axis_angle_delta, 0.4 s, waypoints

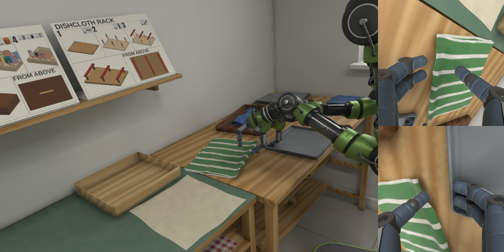R 455 -163 33, 42 -11 -90, -87 23 -44, 34, tips 0 -26 145, 12 25 147, -12 25 147. L 461 123 132, 43 2 -90, 90 4 43, 40, tips 0 29 145, 12 -28 146, -12 -28 146. Base. Camera 140 1135 635, 46 -82 -35, -89 -45 -12

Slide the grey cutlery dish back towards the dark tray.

right position: 1.1 -0.1 0.0; rotation: 0.00 0.20 -0.98 0.7; gripper: 3.5; thumb: 0.0 0.0 0.0; index: 0.0 0.0 0.0; middle: 0.0 0.0 0.1
left gripper: 3.9; thumb: 0.0 0.0 0.0; index: 0.0 0.0 0.0; middle: 0.0 0.0 0.0
base: 0.0 0.0 0.0
